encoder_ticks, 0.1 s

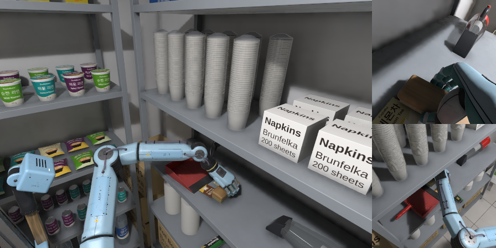R joints -69 65 -94 102 49 49 56, 867 18 42, 36 8 -93, 23 -97 1, 54, tips 14 10 124, 21 80 125, 5 78 126, -13 76 122, -28 75 109. Torso joints 499. Camera 229 -498 741, 54 72 -43, 80 -60 1
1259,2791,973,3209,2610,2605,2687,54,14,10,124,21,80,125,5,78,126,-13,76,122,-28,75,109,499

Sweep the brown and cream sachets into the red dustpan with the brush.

1257,2768,965,3193,2604,2636,2694,39,15,51,114,21,63,122,5,59,120,-12,70,121,-27,73,109,499
